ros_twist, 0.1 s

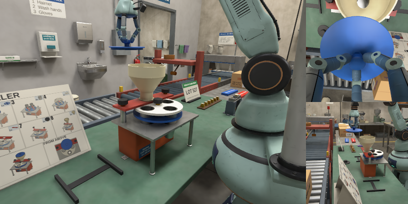R 515 -49 455, 0 -1 -100, 64 77 -1, 24, tips 0 -20 146, 18 10 146, -18 9 146. Base. Camera 59 625 426, 41 -86 -30, -90 -44 2

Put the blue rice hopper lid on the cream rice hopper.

twist: {linear: {x: -0.207, y: 0.070, z: 0.019}, angular: {x: 0.03, y: 0.03, z: -0.17}}
gripper: {position: 0.009}
thumb: {thumb_x: 0.000, thumb_y: 0.000, thumb_z: 0.000}
index: {index_x: 0.000, index_y: 0.000, index_z: 0.000}
middle: {middle_x: 0.000, middle_y: 0.000, middle_z: 0.000}
cmd_vel: {linear: {x: 0.000, y: 0.000}, angular: {z: 0.00}}
